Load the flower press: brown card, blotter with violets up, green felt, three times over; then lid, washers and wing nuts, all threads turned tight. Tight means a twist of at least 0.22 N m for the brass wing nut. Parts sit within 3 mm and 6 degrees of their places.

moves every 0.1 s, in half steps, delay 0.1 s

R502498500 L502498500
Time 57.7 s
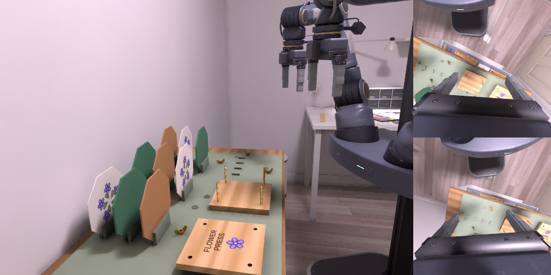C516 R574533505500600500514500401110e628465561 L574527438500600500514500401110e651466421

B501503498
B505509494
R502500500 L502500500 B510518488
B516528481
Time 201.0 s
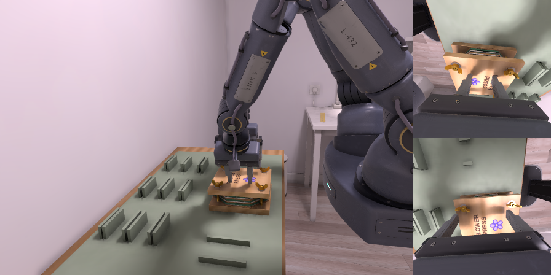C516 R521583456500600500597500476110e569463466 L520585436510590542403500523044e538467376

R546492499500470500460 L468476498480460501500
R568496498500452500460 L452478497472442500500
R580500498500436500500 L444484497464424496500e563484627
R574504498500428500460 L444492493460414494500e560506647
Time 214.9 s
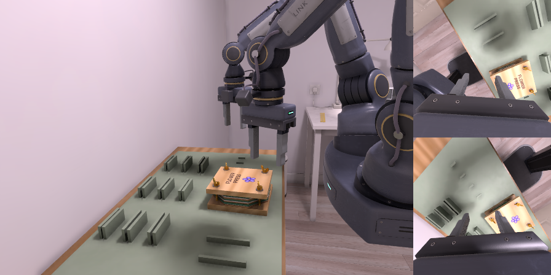C516 R522559484500600500567500426060e584454476 L532559403500600500433500574061e576449363

hold
hold
hold
hold
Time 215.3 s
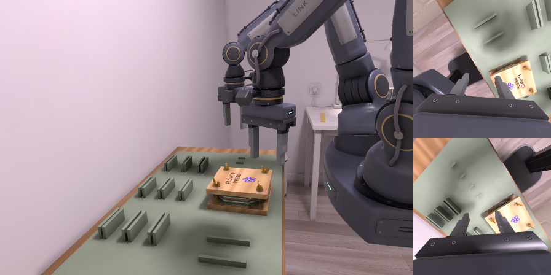C516 R522559484500600500567500426060e584454476 L532559403500600500433500574061e576449363

hold
hold
hold
hold
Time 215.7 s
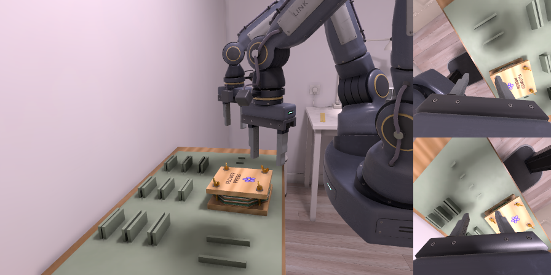C516 R522559484500600500567500426060e584454476 L532559403500600500433500574061e576449363

done
